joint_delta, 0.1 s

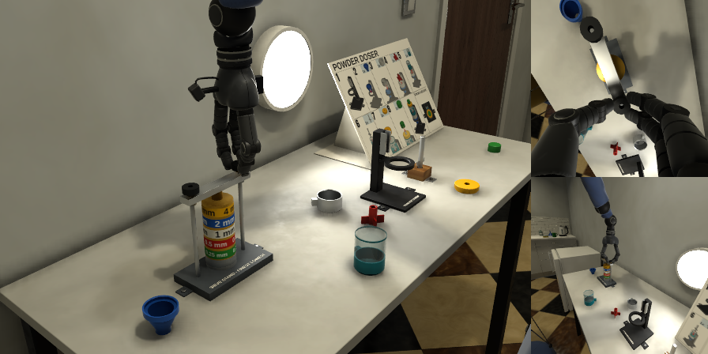R joints 137 7 -144 105 -35 35 -161, 756 -31 206, 0 0 -100, 96 -29 0, 17, tips 0 -20 176, 15 20 177, -15 20 178. Torso joints 620. Base. Camera -2 564 604, 69 -60 -41, -66 -75 -2

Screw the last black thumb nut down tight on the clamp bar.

R466537563491413483685485t500519492i500486495m500485495 B500500500
